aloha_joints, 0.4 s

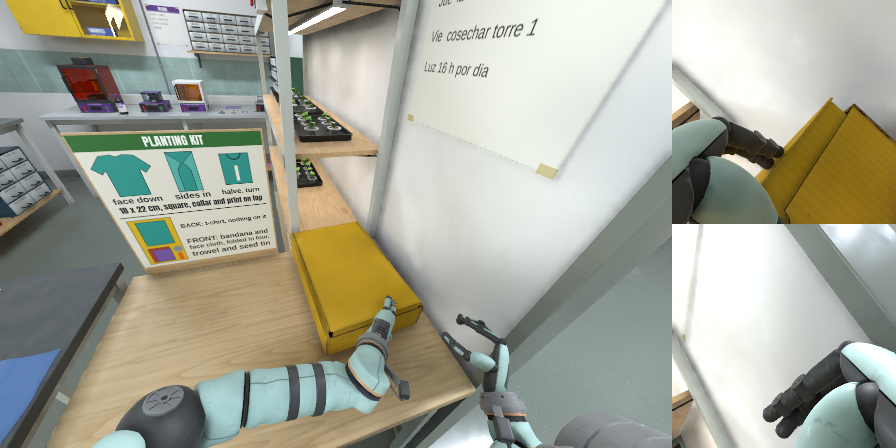R joints -51 0 13 136 24 25 56, 238 -399 983, 99 14 5, 11 -93 36, 31, tips 6 3 104, 16 49 107, 2 45 104. L joints 72 -12 -93 71 -2 -59 112, 357 -328 865, 39 -46 -80, -51 61 -60, 81, tips 12 11 103, 18 -90 104, 3 -90 105. Torso joints 259. Base. Head -27 30. Camera 129 -43 1402, 71 -39 -58, -45 -89 5
[1.257, -0.218, -1.619, 1.232, -0.033, -1.034, 1.962, 1.00, 0.012, 0.011, 0.103, 0.018, -0.090, 0.104, 0.003, -0.090, 0.105, -0.888, -0.002, 0.235, 2.374, 0.423, 0.435, 0.971, 0.39, 0.006, 0.003, 0.104, 0.016, 0.049, 0.107, 0.002, 0.045, 0.104, 0.259, 0.000, 0.000, 0.000, -0.469, 0.525]

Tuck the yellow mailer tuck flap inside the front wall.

[1.221, -0.228, -1.621, 1.198, -0.075, -1.007, 1.957, 1.00, 0.012, 0.011, 0.103, 0.017, -0.089, 0.105, 0.004, -0.089, 0.105, -0.887, -0.002, 0.233, 2.371, 0.421, 0.437, 0.970, 0.39, 0.006, 0.003, 0.104, 0.016, 0.050, 0.107, 0.003, 0.046, 0.104, 0.260, 0.000, 0.000, 0.000, -0.468, 0.525]
